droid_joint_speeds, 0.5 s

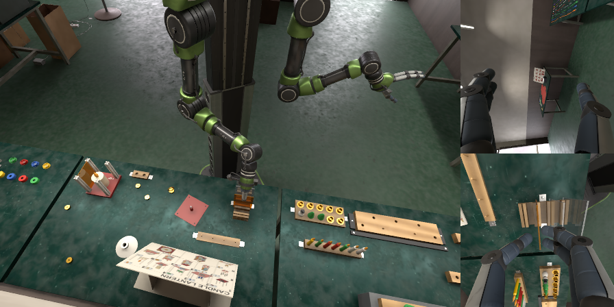R joints -26 -13 104 -35 -70 -117, 406 -130 184, 0 0 -100, -86 52 0, 14, tips 0 -16 146, 12 15 146, -12 15 147. L joints 59 -5 132 -1 -85 0, 339 664 511, 49 86 -14, -8 -12 -99, 126, tips 0 75 145, 12 -74 147, -12 -74 147. Torso joints 833. Base. Camera 818 -401 1176, -53 24 -81, 38 92 3

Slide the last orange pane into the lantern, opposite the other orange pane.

[-0.01, 0.00, -0.08, -0.03, 0.04, 0.08, 0.89, 0.000, 0.000, 0.000, 0.000, 0.000, 0.000, 0.000, 0.000, 0.000, 0.00, 0.00, 0.00, 0.00, 0.00, 0.00, 0.00, 0.000, 0.000, 0.000, 0.000, 0.000, 0.000, 0.000, 0.000, 0.000, 0.000, 0.000, 0.000, 0.000]
